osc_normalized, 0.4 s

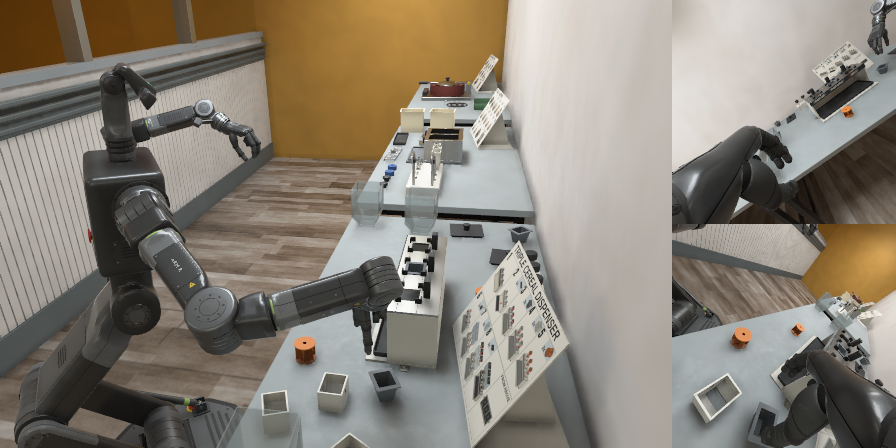R 407 -506 168, 0 2 -100, 32 95 2, 80, tips 15 -1 124, 23 95 125, 7 95 125, -10 40 67, -21 39 60. L 437 397 343, 23 -26 -94, -70 63 -34, 23, tips 15 -27 125, 23 -66 125, 6 -66 125, -10 -41 66, -22 -39 59. Base. Camera -18 -1326 831, 38 84 -40, 90 -43 -4

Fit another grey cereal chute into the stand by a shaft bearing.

[0.166, -0.129, -0.389, -0.006, 0.003, 0.125, -0.68, 0.000, 0.000, 0.000, 0.000, 0.000, 0.000, 0.000, 0.000, 0.000, 0.000, 0.000, 0.000, 0.000, 0.000, 0.000, 0.006, -0.001, -0.002, 0.000, 0.000, 0.000, 0.52, 0.000, 0.000, 0.000, 0.000, 0.000, 0.000, 0.000, 0.000, 0.000, 0.000, 0.000, 0.000, 0.000, 0.000, 0.000, 0.000, 0.000, 0.000]
